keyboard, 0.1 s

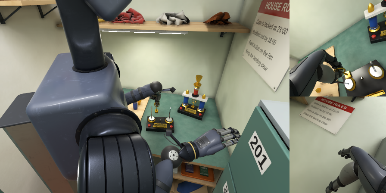R 294 464 379, 81 54 22, 52 -84 14, 96, tips 15 -12 123, 21 106 124, 4 106 125, -13 107 122, -28 104 102. L 79 624 850, 0 100 1, -4 1 -100, 0, tips 15 -40 124, 25 -53 125, 7 -54 125, -10 -43 56, -22 -41 51. Base. Camera 1602, -1 55 83, 100 1 0

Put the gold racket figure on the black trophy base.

L> d2 f10 s3
